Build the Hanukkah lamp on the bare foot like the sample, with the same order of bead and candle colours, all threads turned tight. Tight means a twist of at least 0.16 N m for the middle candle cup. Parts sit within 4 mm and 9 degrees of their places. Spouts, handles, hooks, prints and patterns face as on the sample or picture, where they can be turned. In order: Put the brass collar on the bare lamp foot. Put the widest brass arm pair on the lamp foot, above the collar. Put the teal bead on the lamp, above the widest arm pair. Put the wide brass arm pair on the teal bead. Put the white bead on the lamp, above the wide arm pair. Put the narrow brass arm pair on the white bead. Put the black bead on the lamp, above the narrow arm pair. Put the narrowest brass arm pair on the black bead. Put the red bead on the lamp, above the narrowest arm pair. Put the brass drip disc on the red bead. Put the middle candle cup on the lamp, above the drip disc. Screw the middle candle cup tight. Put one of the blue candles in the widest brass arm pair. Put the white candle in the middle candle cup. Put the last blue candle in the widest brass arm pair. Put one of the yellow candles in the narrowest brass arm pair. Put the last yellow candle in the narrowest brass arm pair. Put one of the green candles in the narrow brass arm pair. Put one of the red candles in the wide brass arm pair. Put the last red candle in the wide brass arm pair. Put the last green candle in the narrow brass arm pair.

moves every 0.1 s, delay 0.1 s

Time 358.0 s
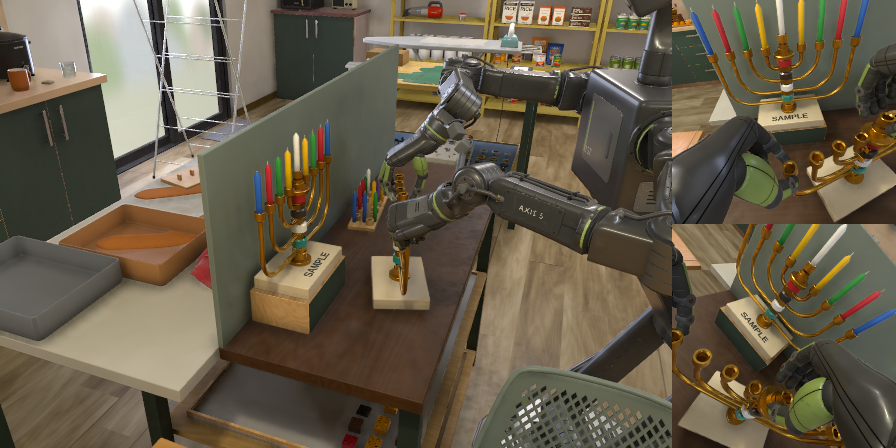C527 R532617524500600500400500506025t515527624i521567625m504567625r488568621l473570609e573571598 L531623488507587550599500487007t515470624i516440625m507455563r490457556l478458551e606585406

R512498497
R508499514
R505500527
R504500533r499494499e505505528
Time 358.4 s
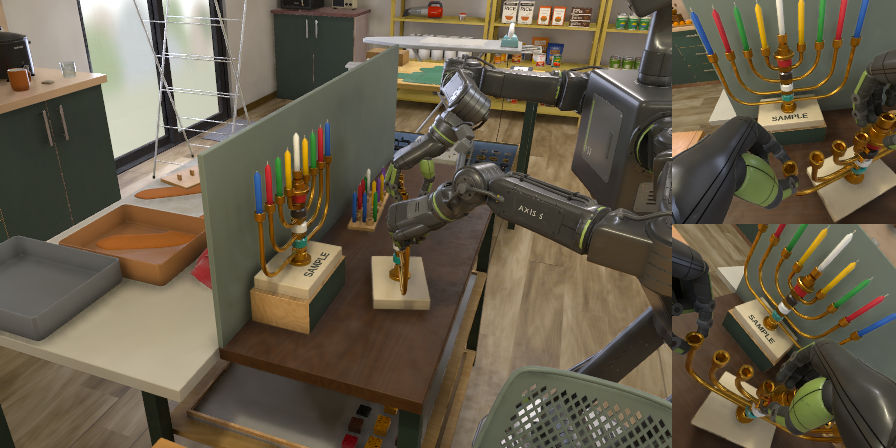C527 R535616522500600500400500506025t515527624i521567625m504567625r488572622l473570609e573571597 L531623488507587550599500487007t515470624i516440625m507455563r490457556l478458551e606585406

R500500529r499497500
R494500517
R492500508m500499500r500501500
hold
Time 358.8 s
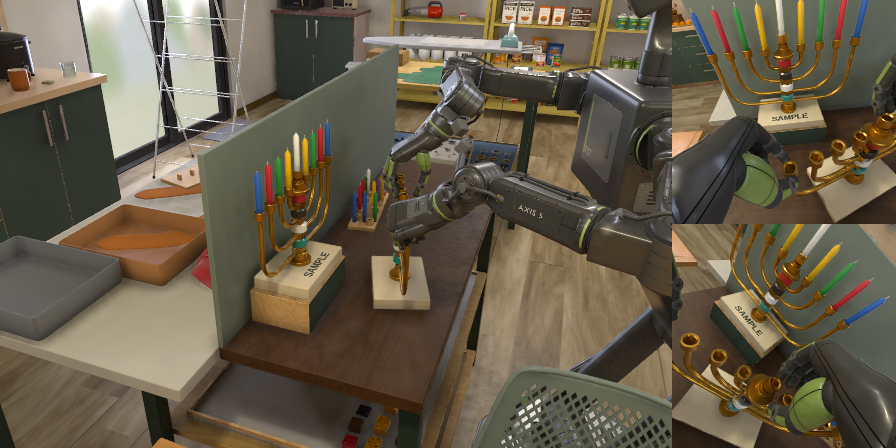C527 R534617532500600500400500506026t515527624i521568626m504567625r487567621l473570609e574572606 L531623488507587549599500487007t515470624i516440625m507455563r490457556l478458551e606585406

hold
hold
hold
R502498492 L503498501
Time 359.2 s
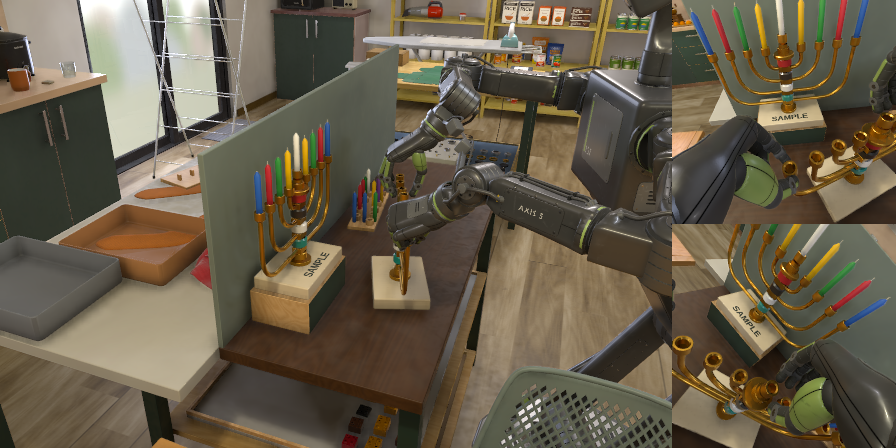C527 R532617532500600500400500506025t515527624i521567625m504567625r487568621l473570609e574572606 L531623488507587550599500486007t515470624i516440625m507455563r490457556l478458551e606585406

R502498482 L504498501
R502499477 L505498500
R502499478 L505498501
R507498482
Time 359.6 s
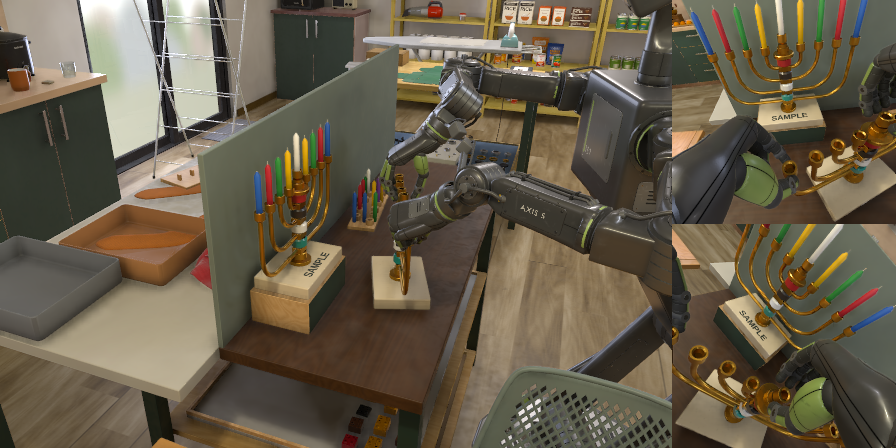C527 R532617526500600500400500506025t515527624i521567625m504567625r487568621l473570609e573572600 L532623488507587550599500487007t515469624i516440625m507455563r490457556l478458551e607585406

R512498490
R510499506 L502498501
R506499521
R505500530r500494499
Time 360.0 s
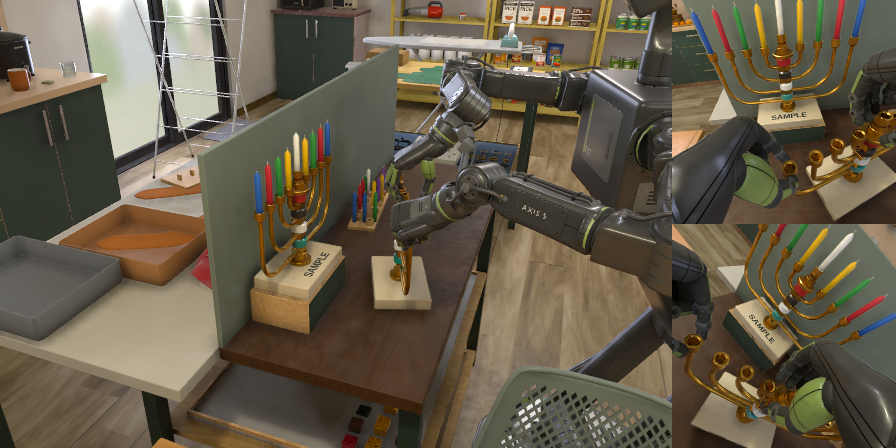C527 R535616521500600500400500506025t515527624i521567625m504567625r487573622l473570609e572571596 L532623488507587550599500487007t516469624i516440625m507455563r490457556l478458551e607585406

R503500531r500494499
R497500523r500499500
R492500512
R493499495i499497499
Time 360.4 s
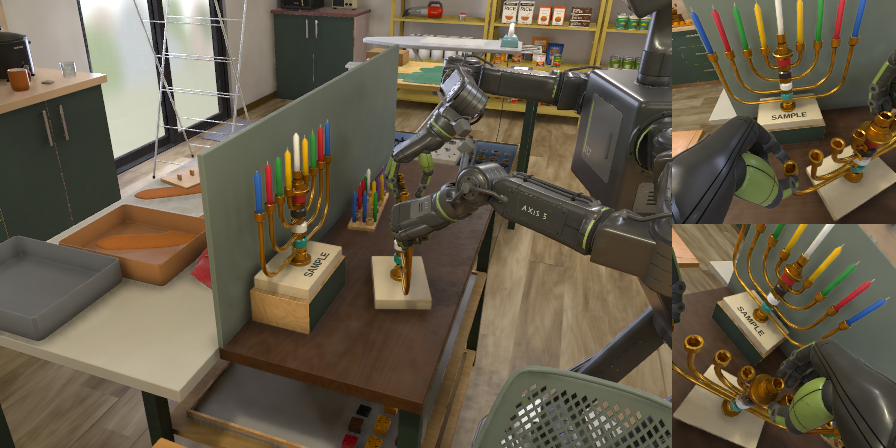C527 R534617532500600500400500506026t515527624i521568626m504567625r487567621l473570609e574572606 L532623488507587549599500487007t516469624i516440625m507455563r490457556l478458551e607585406

R497499482
R499499477
R501499479i500501500
R506499483
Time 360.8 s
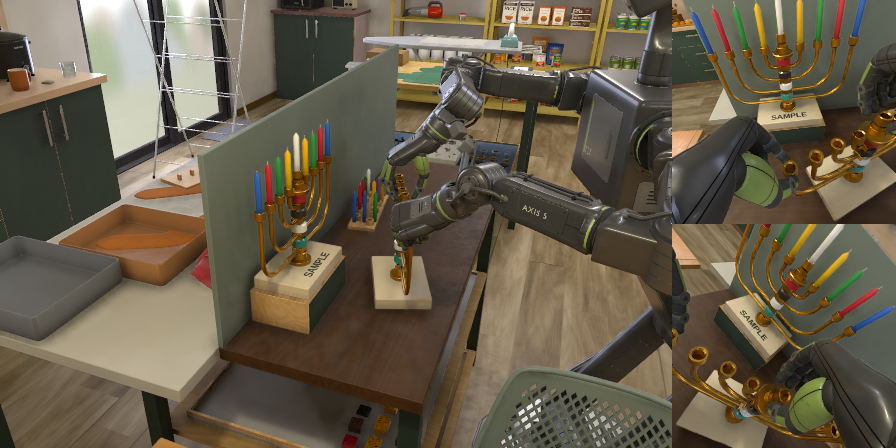C527 R532617524500600500400500506025t515527624i521567625m504567625r487567621l473570609e573571598 L532623488507586550599500487007t516469624i516440625m507455563r490457556l478458551e607585406

R511499490
R510499506
R507499521e503504520
R505499530e504506526
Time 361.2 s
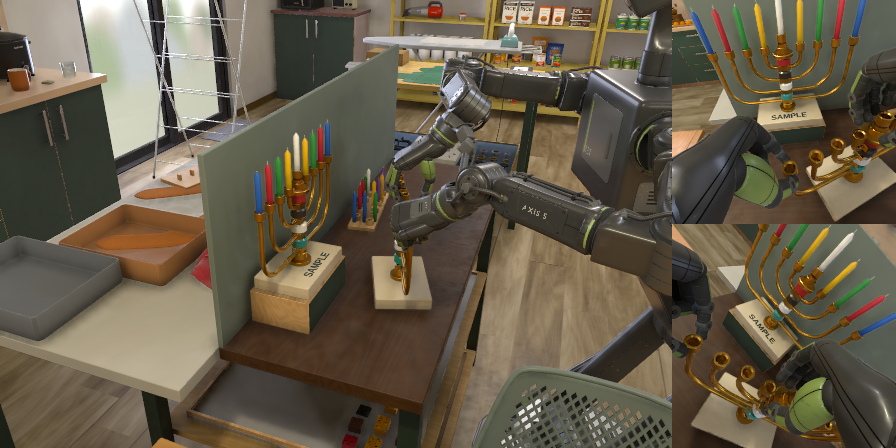C527 R535617522500600500400500506026t515527624i521567625m504567625r487572622l473570609e573572599 L532623488507587550599500487007t516469624i516440625m507455563r490457556l478458551e607585406

R503499531r500496499e505504526
R497499522r500499500
R492501513
R493499504i500498500
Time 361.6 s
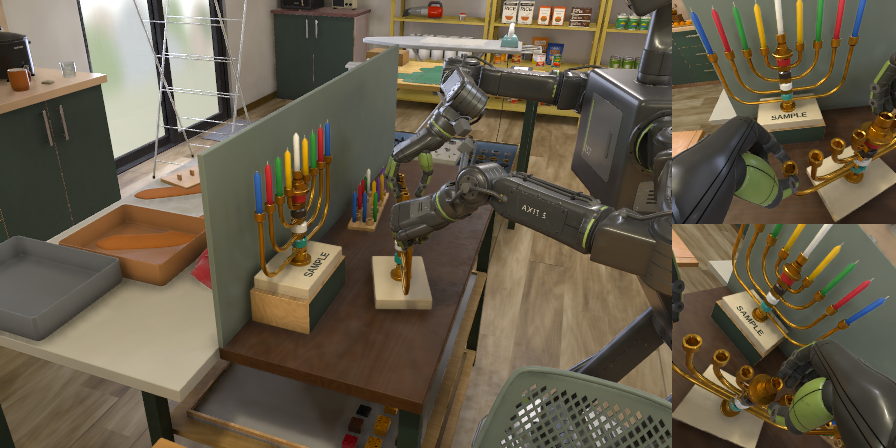C527 R535617531500600500400500506027t515527624i521569625m504567625r487567621l473570609e574572606 L532623488507587549599500487007t516469624i516440625m507455563r490457556l478458551e607584406

hold
hold
hold
hold
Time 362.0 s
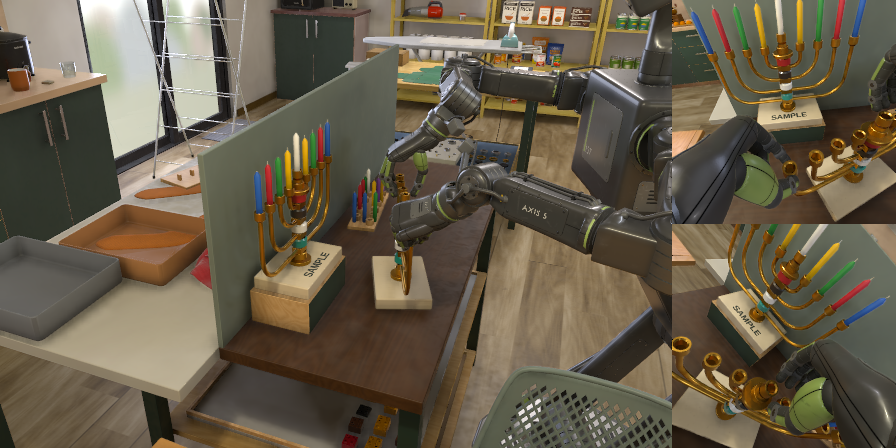C527 R533617532500600500400500506026t515527624i521567625m504567625r487567622l473570609e574573606 L532623488507587550599500487007t516469624i516440625m507455563r490457556l478458551e607584406

Rt499496501i500506502m500503501
Rt499484502i501518503m500512502r501488493l501494499
Rt500473501i502530500m501524502r502477476l504480489
Rt501471499i502529497m502529500r502475457l506471471
Rt501477497i502517497m502524499r503487455l505477458 Lt499488497
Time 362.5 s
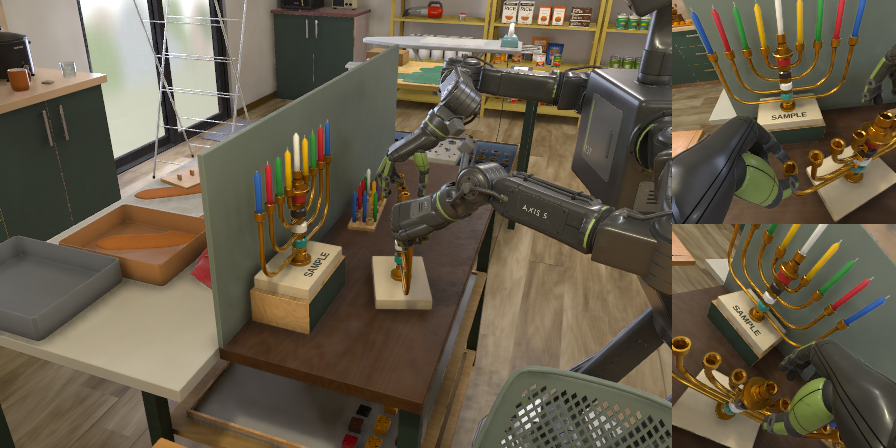C527 R533617532500600500400500506068t515506626i522592627m505586628r488547604l475554602e574573606 L532623488507587550599500487007t516469624i516440625m507455563r490457556l478458551e607584406

Rt500487497i501509498m501516498r501497474l502492465
Rr500501490l500499484
Rm500503499r500500497l501500497
Rt500510501i500494501m500495499l500501498 Lt501486496i503515495
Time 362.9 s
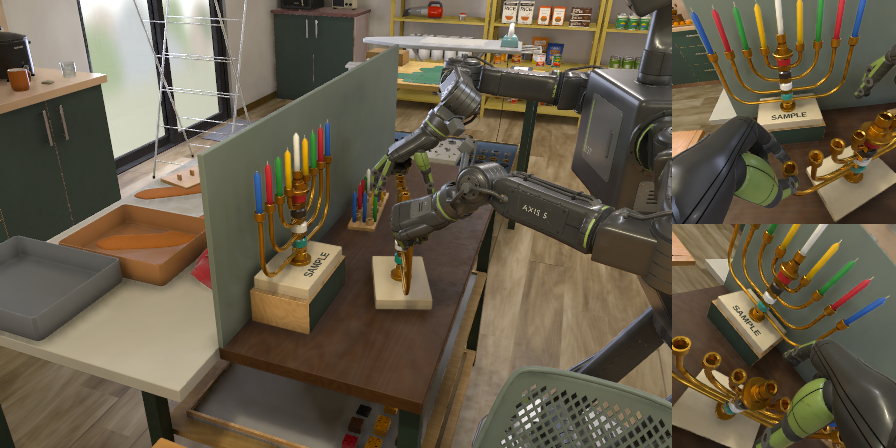C527 R533617532500600500400500506096t515488623i524605625m506606626r490540567l479538562e574573606 L532623488507587550599500487007t515470624i516440625m507455563r490457556l478458551e607584406

R502499500500496500500t500516502i500488501m500488500l500501497 L503498501t501484495i503517494
R502500498500492500500t500515501i500490500m500488500 L505498501t501483495i503518494
R502500497500488500500t500511500i500494499m500488500
R502500496499485500500t500510500i500493499m500488500
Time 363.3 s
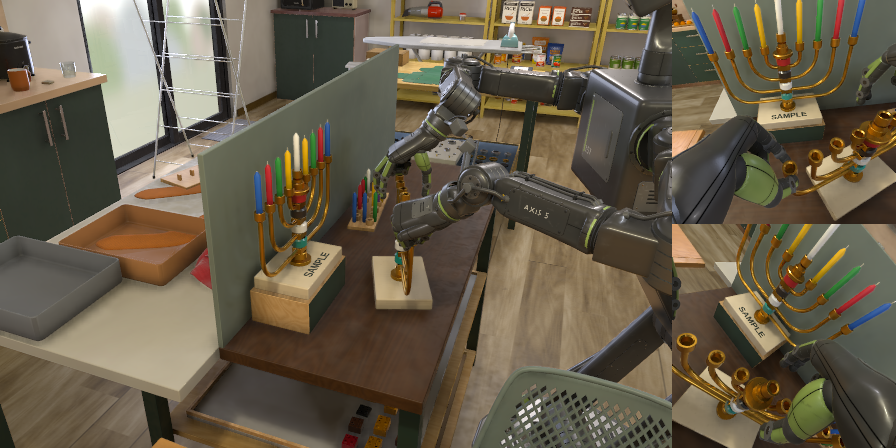C527 R533617531500600500400500498074t515504625i523592626m506594625r490540566l479539560e575573607 L533623488507587549599500487006t515469624i516440626m507455563r490457556l478458551e607584405

R502500496499484500500t500513500i500490500m500488500
R502501496500483500500t500512500i500490500m500488500
R502501496500483500500t500509500i500489500m500488500
R501502497499483500500t500502500i500490500m500495500
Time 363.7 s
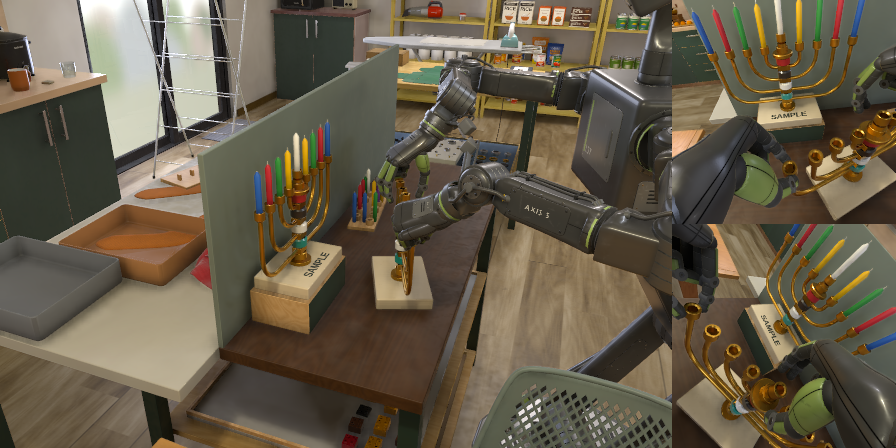C527 R533618529500600500404500471043t515519625i523579626m506576625r490540566l479539560e576574611 L533623488507587550599500487006t515469624i516440626m507455563r490457556l478458551e607584405

R501503499499483500500t500502500i500495500m500496500
R501504500500483500500t500501499
R501504501500484500500t500508498i500497499m500495499r500501498l500500499
R502503501499485500500t500503499m500498499r500501500l501500500
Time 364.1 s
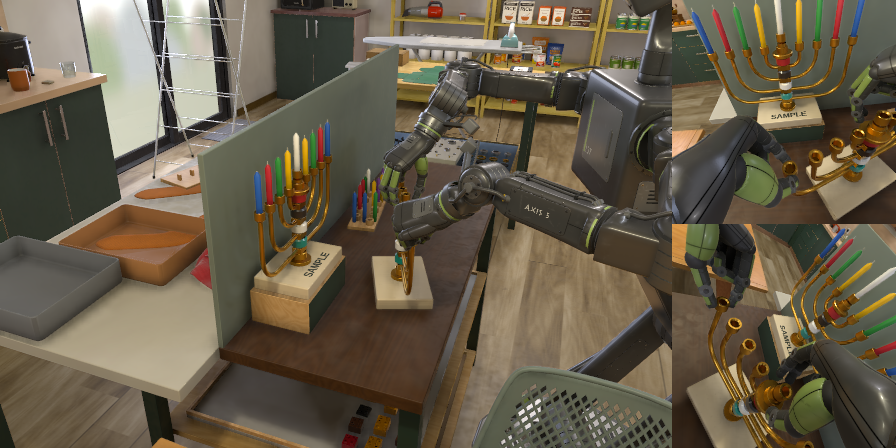C527 R533620528500600501415500448035t515523624i523573625m506572625r490540566l479539559e577577615 L533623488507587550599500487006t515469624i516440626m507455563r490457556l478458551e607584405

R502503501499488500500t500507499i500494499m500497499r500500498l500500498
R501502501500492500500t500497501i500500501m500502501r500500501l500500501
R501500501500495500500i500502501l500500501
hold
